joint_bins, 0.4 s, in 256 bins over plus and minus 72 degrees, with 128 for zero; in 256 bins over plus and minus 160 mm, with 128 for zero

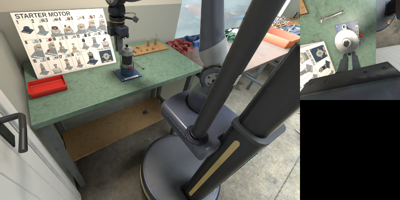R joints -34 30 79 0 71 115, 445 257 1006, -1 0 -100, -99 -15 1, 14. Torso joints 481. Base. Camera -227 519 1353, 59 -43 -69, -51 -85 9

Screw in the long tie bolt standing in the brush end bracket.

128 128 128 128 128 126 14 128 128 128 128
